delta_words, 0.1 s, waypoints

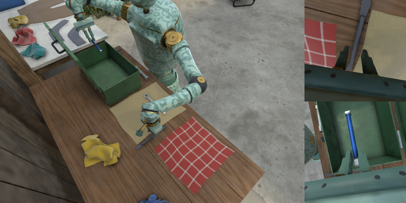R -395 629 949, 29 88 -37, -78 0 -62, 15. L -17 810 393, 2 100 0, -63 1 78, 30. Base. Camera 863, -2 81 59, 100 2 0

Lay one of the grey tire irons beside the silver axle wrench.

R up 1 close 15 L right 1 down 6 tipaway 0 close 5 B499500500
